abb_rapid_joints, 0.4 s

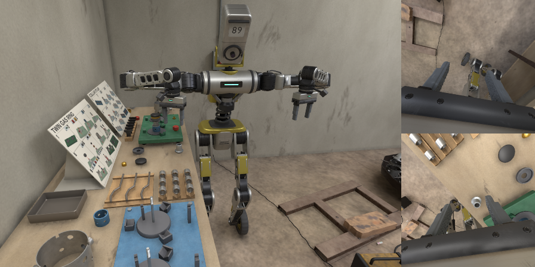R joints 118 84 -99 133 -75 101 -105, 290 -310 206, 0 0 -100, -41 -91 0, 66. L joints 92 84 -72 133 -76 104 -112, 289 310 205, 0 0 -100, 28 -96 0, 71. Torso joints 429. Base. Camera 1272 -333 571, -91 14 -40, 14 99 1
T_ROB_R: MoveAbsJ [117.8,83.9,-99.5,133.4,-75.2,101.0,-105.1], vmax, fine, tool0;
T_ROB_R: g_MoveTo 66.1;
T_ROB_L: MoveAbsJ [91.8,83.7,-72.4,133.5,-76.2,103.9,-112.5], vmax, fine, tool0;
T_ROB_L: g_MoveTo 70.8;
Set_torso [429.4];
Set_base [0.0,0.0,0.0];

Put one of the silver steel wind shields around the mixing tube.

T_ROB_R: MoveAbsJ [117.8,83.9,-99.5,133.5,-75.2,101.0,-105.0], vmax, fine, tool0;
T_ROB_L: MoveAbsJ [91.8,83.8,-72.4,133.5,-76.2,103.9,-112.5], vmax, fine, tool0;
Set_base [114.8,0.0,0.0];
